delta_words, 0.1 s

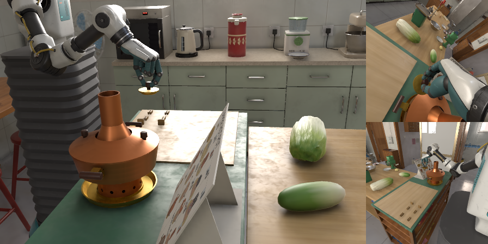R -118 282 1091, 0 100 0, 98 0 -18, 11, tips 15 33 124, 24 57 126, 6 60 125, -10 42 56, -22 42 51. Base. Camera 567, -1 36 93, 100 4 0

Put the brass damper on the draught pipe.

R left 29 up 37 near 46 tipaway 0 close 11t502519493i498490496m500491496r500500501l501499500 B500500500
